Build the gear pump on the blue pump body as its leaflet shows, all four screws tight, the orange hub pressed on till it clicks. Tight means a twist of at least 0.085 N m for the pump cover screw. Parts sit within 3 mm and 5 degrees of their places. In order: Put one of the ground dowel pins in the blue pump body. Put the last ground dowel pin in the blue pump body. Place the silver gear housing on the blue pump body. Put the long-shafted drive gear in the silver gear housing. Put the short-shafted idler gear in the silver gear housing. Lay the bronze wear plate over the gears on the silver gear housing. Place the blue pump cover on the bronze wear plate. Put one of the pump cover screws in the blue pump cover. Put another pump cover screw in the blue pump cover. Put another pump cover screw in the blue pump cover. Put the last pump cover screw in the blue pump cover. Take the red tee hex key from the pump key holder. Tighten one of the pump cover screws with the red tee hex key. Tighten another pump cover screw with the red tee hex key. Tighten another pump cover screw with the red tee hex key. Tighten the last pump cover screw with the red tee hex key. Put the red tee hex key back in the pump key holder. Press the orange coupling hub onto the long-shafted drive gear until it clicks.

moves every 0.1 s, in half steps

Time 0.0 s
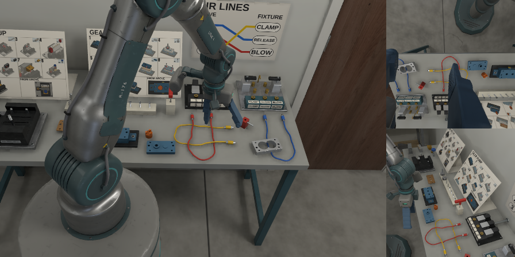C547 R526701446500600500404500527090e484565398

R496498498500500500460
R489492504500496500460
R479484512500490500460
R456484529500478500500
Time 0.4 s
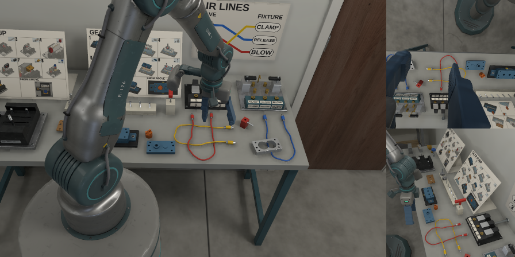C547 R523699448500600500402500522061e482565398

R431490548500466500460
R413496562500456500469
R409498566500452500500
R407498565502452501500
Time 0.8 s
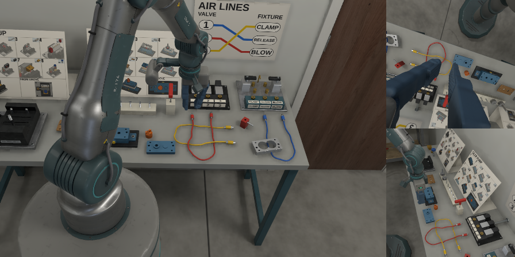C547 R505699462501600500401501490019e475565404

R408498563502452501500
R408498563502452501500
R409498566501452503500
R408498568501450503500
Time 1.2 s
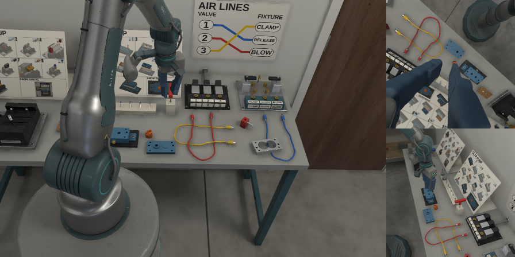C547 R486699476501600500410500456019e466566411

R408498568501450503500
R407498565502452501500
R410498564502452501500
R409498566502452501500
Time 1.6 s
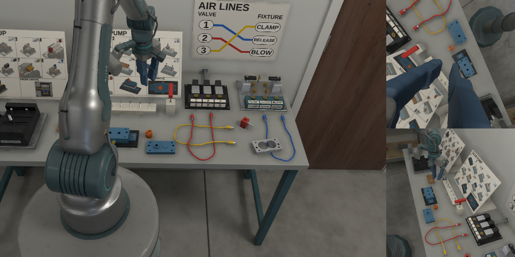C547 R467699491501600500432500427019e458570419

R409498566499452502500
R409498566499452502500
R411498565501452503500
R411498565502452501500
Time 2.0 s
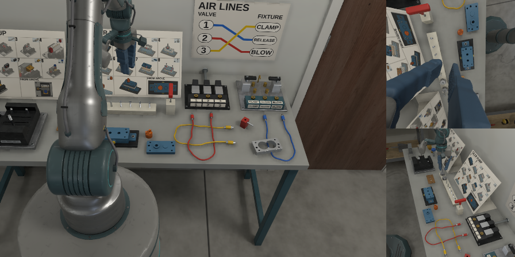C547 R447699505500600499462499408019e449577427

R411498565502452501500
R411500565502452501500
R415500563501454503500
R434508547501464503500
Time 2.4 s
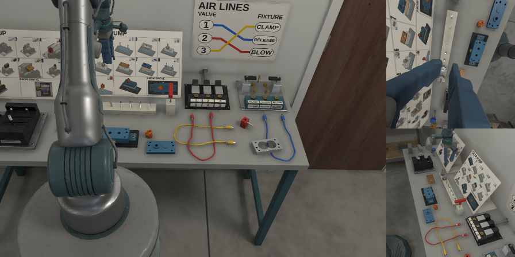C547 R428699520500600499496499400019e440587436

R462520528502478501500
R484522510
R497510501504498502500
hold
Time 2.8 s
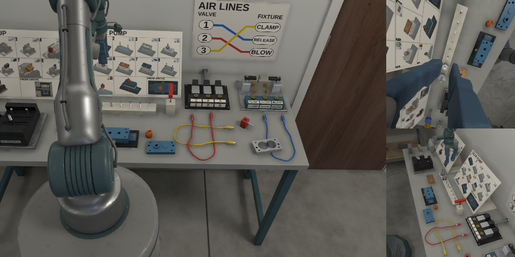C547 R425703522500600500503500400019e437592440

hold
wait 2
R502496496
R503494495
hold
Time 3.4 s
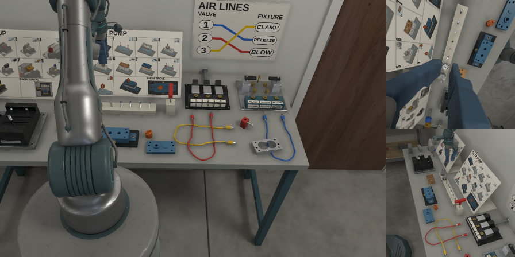C547 R425703522500600500502500400019e437591439

hold
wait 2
R502502496e500514504
R502514496e500526504
R502528496e499538506
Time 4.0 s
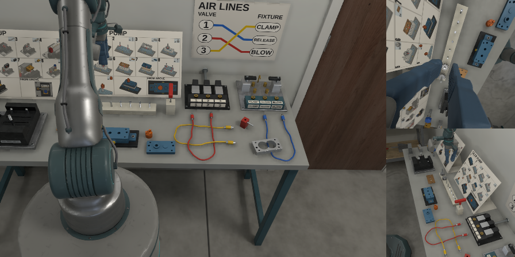C547 R425704522500600500502500400019e437593439

R501538498e501546507
R501546498e500552509
R502550496e500554509
R502546496e501552507
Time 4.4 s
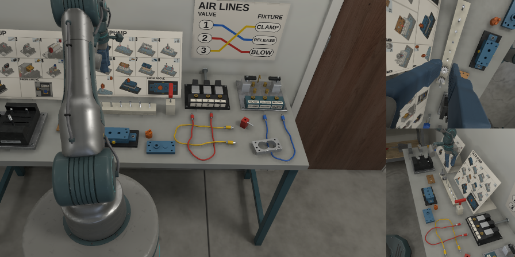C547 R425714522500600500502500400019e437602440

R502542496e499550506
R502536496500500500500e500548504
R502536496e500548504
R502538496e500548504
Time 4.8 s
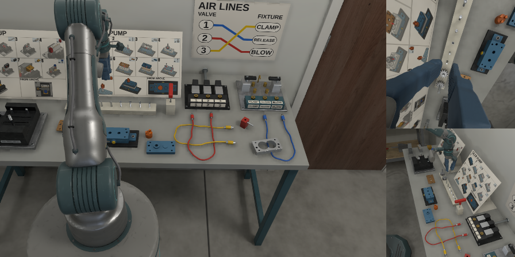C547 R425724522500600500502500400019e437611440

R502540496e500550504
R502540496e500550504
R501542498e500550504
R501540498e500548504
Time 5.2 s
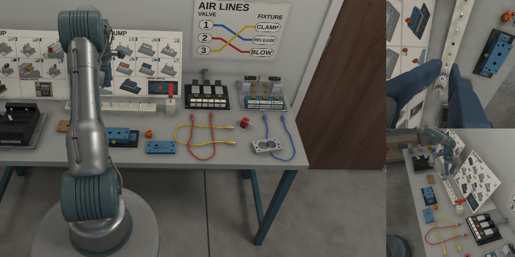C547 R425732522500600500502500400019e437620440

R502538496e500548504
R502538496e500548504
R502540496e500548504
R501536498e500548504
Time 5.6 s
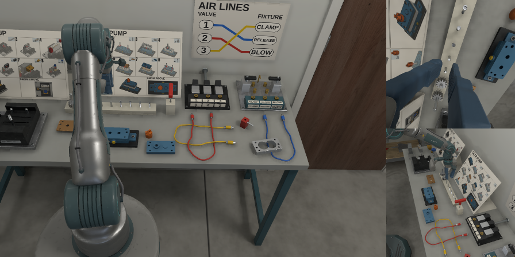C547 R425742522500600500502500400019e437629440

R501530498e501546503
R501518498e502534501
hold
hold
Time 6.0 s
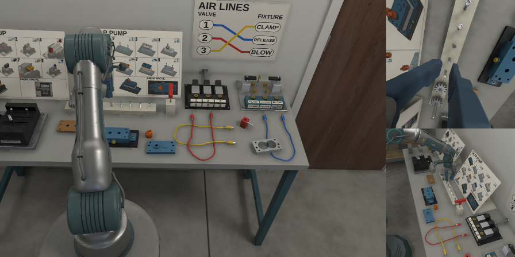C547 R425747522500600500502500400019e437635439

hold
hold
hold
R503512495
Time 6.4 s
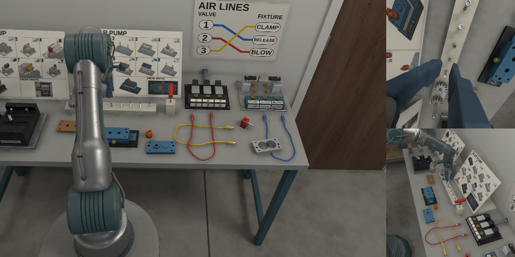C547 R425747522500600500502500400019e437635440

R504526493
R504536493
R504540496
R504540497
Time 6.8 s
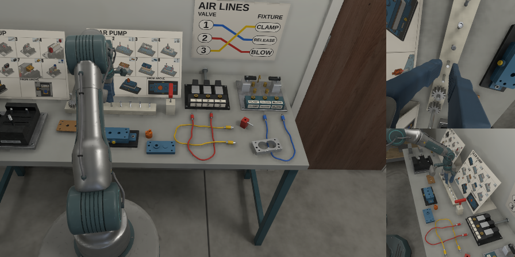C547 R425754521500600500502500400019e437638442

R501538498
R500528500
R502518501
R502508501
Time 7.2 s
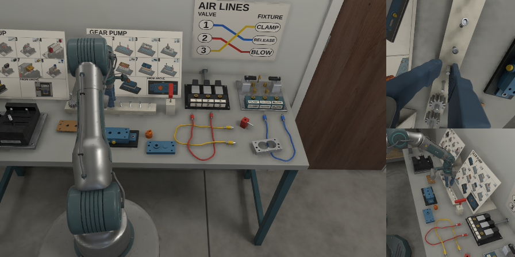C547 R425761522500600500502500400019e437642444

hold
hold
R502496496500500500481
hold
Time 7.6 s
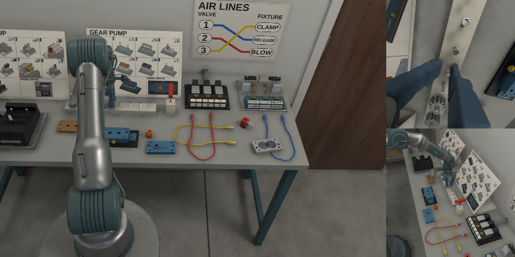C547 R425761522500600500502500400015e437642444

R501496498
hold
hold
hold
R502490496
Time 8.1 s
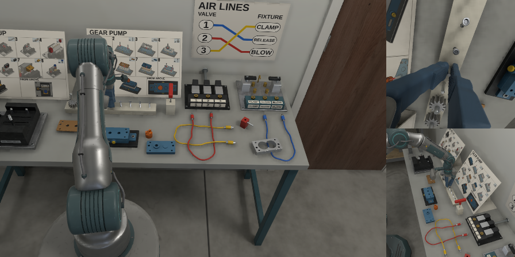C547 R425761522500600500502500400006e437642444

R502482496
R502472496
R501466498
R501460498
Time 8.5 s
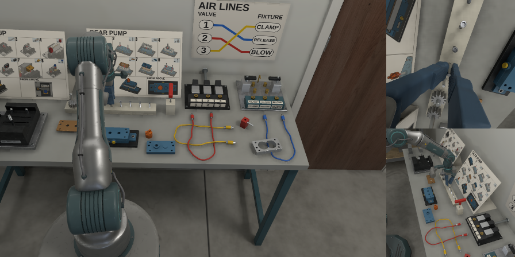C547 R425756522500600500502500400006e437640443

R501456494
R500454473
R499458448
R497472420
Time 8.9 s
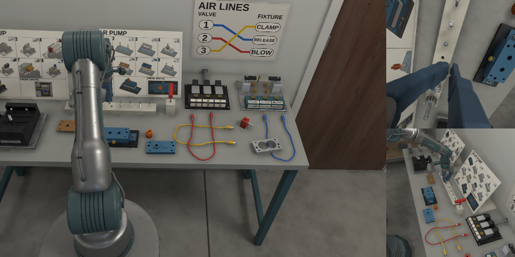C547 R425747515500600501502501400006e437632437

R497488400
R496496393
R496496393
R497498395
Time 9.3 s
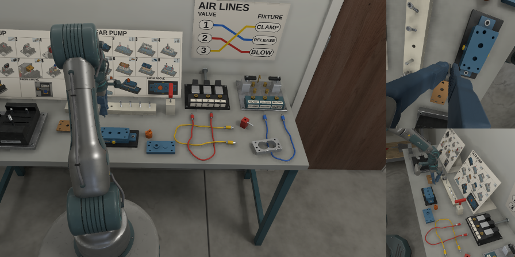C547 R424747493500600501502501400006e437619424

R497502403
R498514432
R502522465
R502518487
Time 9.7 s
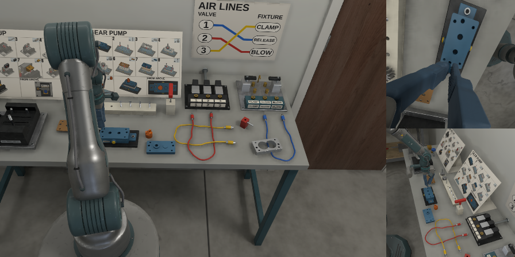C547 R423750481500600500502500400006e436615418

hold
hold
hold
R501498498
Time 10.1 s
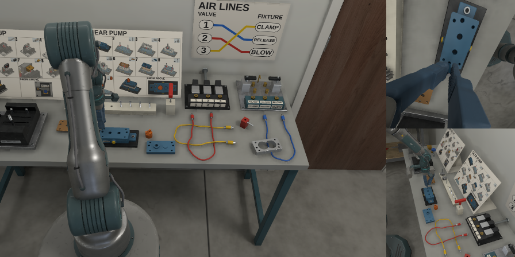C547 R423751481500600500502500400006e436615419

R501502498
R501506498497500501500
R502508496
R502508496
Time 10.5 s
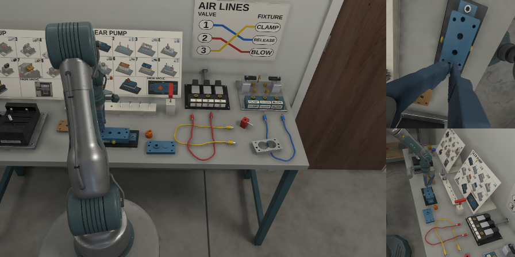C547 R423753481500600498502498400006e436616420

R501508498
R501508498
R501508498
R502508496
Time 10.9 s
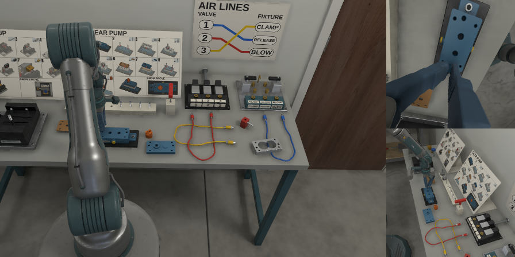C547 R423755481500600499502499400006e436617422

R502508496
R502508496
hold
hold
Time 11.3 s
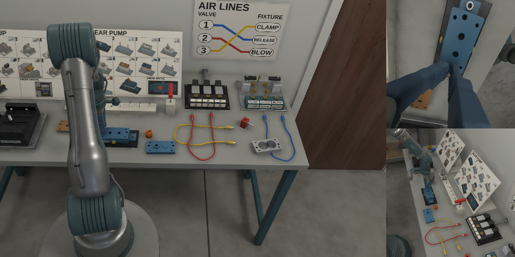C547 R423757481500600499502499400006e436618423

hold
R502498496500500500515
R502498496500500500510
hold
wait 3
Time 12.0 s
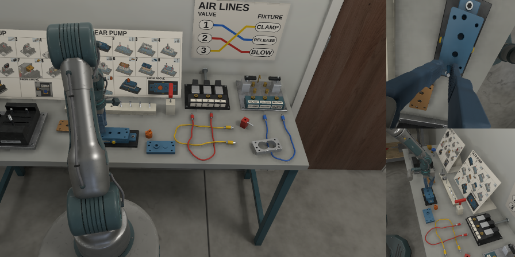C547 R423757481500600499502499400016e436618423

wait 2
R500488496
R500476496
R502466496
R502460496
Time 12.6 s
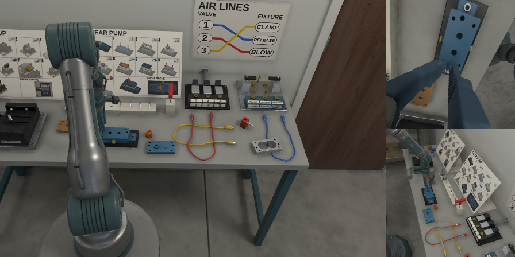C547 R423753480500600499502499400016e436616420

R501456498
R500458504500500500503
R493470532
R487484565
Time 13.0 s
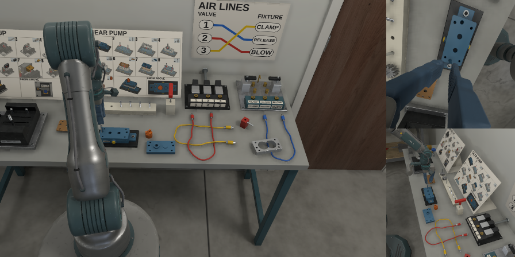C547 R423745483500600499502499400016e437614417

R482494589
R478496601
R478498603503500499500
R478500601
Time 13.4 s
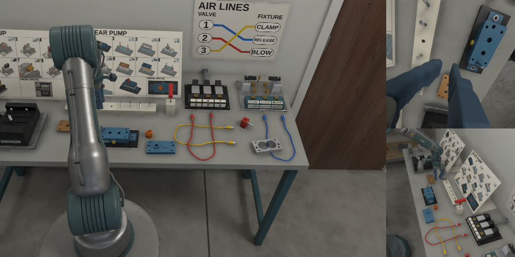C547 R418744504500600498502498400019e434624429

R480512593
R485524580
R491534549
R497534519
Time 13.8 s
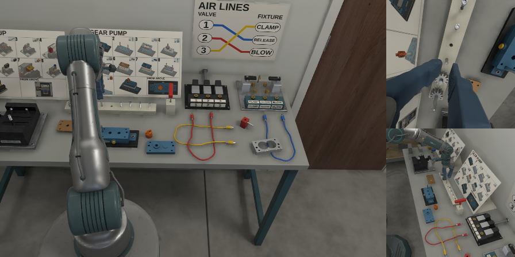C547 R415749521501600498502498400019e432638440

R500520500
R502504496504500502500
R501498498
hold
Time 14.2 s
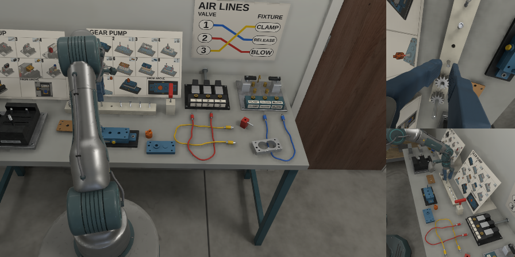C547 R415752521500600500502500400019e432639441

R501498498
hold
R502502496
R503514495
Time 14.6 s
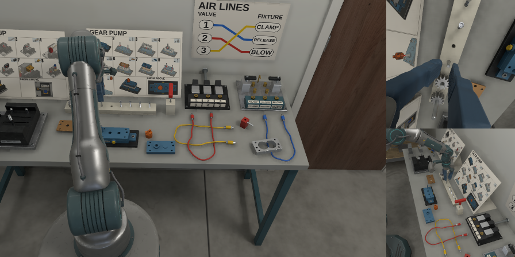C547 R415753521500600500502500400019e432639441

R503528495
R502534496
R503530499
R502522501
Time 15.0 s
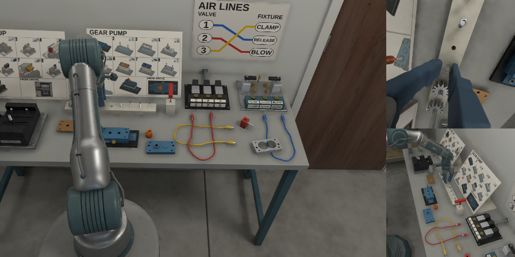C547 R415760521500600500502500400019e431642443

R502512501
hold
R501498498
R501496498501498498481
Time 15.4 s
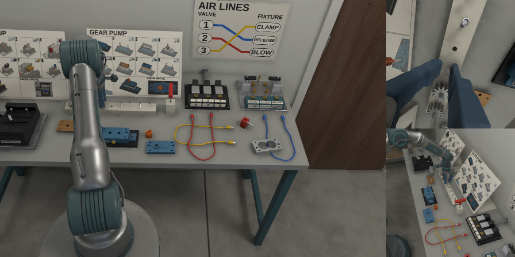C547 R415761522500600500502500400019e431643444

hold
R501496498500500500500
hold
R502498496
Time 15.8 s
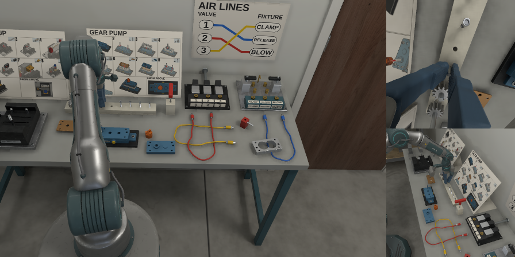C547 R415761522500600500503500400006e431644444

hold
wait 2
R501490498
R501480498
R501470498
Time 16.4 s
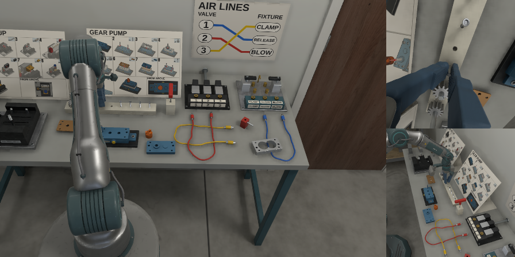C547 R415761522500600500503500400006e431643444

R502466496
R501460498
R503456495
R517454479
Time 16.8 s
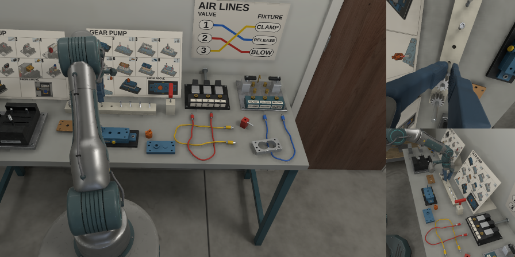C547 R415752522500600500503500400007e432639441

R534458459
R551472438
R561486423
R566496417
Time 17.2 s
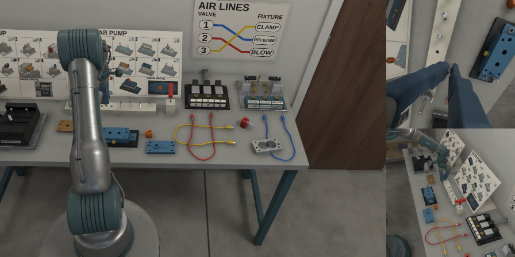C547 R424747510500600501503501400006e437627433

R569498416
R568498418
R568496418
R565498419
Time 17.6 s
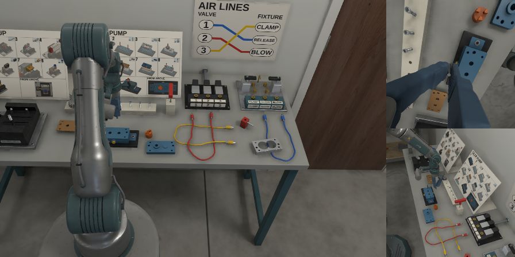C547 R439747493500600501503501400006e444617423

R560502425
R542514447
R522522473
R507518490
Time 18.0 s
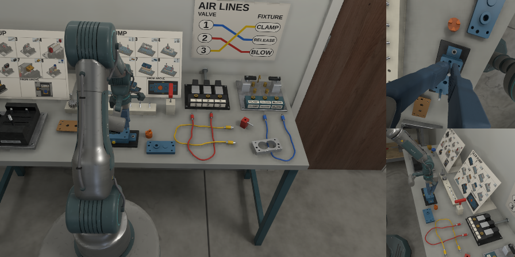C547 R448750482500600500503500400006e448614419

hold
hold
hold
R499496497498500504500
